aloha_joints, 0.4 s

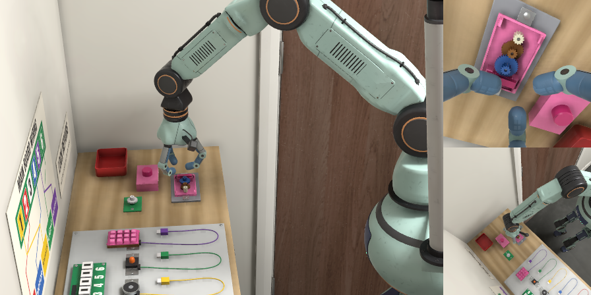R joints 2 39 88 0 44 -19, 540 -26 55, 0 -1 -100, 96 28 0, 33, tips 0 -24 132, 21 12 132, -21 12 133. Torso joints 259. Base. Camera -68 1396 1050, 28 -81 -52, -95 -32 -1
[0.044, 0.679, 1.540, -0.002, 0.771, -0.329, 0.23, 0.000, -0.024, 0.132, 0.021, 0.012, 0.132, -0.021, 0.012, 0.133, 0.259, 0.000, 0.000, 0.000]

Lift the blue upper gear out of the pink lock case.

[0.047, 0.651, 1.602, -0.001, 0.745, -0.332, 0.23, 0.000, -0.024, 0.132, 0.021, 0.013, 0.132, -0.021, 0.013, 0.133, 0.259, 0.000, 0.000, 0.000]
